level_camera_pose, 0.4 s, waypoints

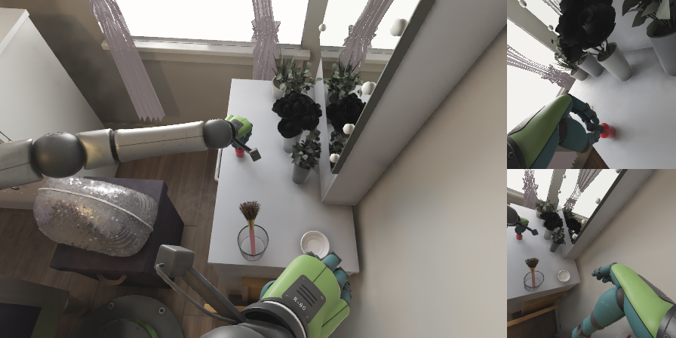R 56 428 50, 0 100 0, 74 0 67, 96, tips 15 -12 123, 21 106 124, 4 106 125, -13 107 122, -28 104 102. L -32 755 522, -11 99 13, -52 5 -85, 8, tips 15 -35 124, 25 -57 125, 6 -58 125, -11 -43 56, -22 -41 51. Camera 824, 1 87 49, 100 -2 0
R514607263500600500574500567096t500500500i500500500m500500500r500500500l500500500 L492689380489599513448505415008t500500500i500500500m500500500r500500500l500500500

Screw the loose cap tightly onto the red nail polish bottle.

L492689380489599512448505415000t503479492i497511496m499512494
